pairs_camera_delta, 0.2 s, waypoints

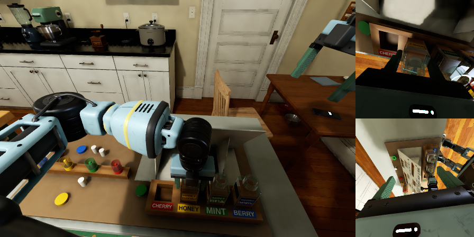R 328 -85 359, -25 76 60, 8 63 -77, 110. L 38 205 462, 0 78 63, 100 5 -6, 64. Base. Head 15 40. Camera 581, 0 -77 -64

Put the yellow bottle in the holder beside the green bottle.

R: position x=+0 y=+0 z=+0 | L: position x=-1 y=-2 z=+0 rotation rx=-0.1 ry=+0.0 rz=+0.0 grip=+1 | base forward=+0 left=+0 turn_left=+0.0 | head pan=-0.1 tilt=+0.0
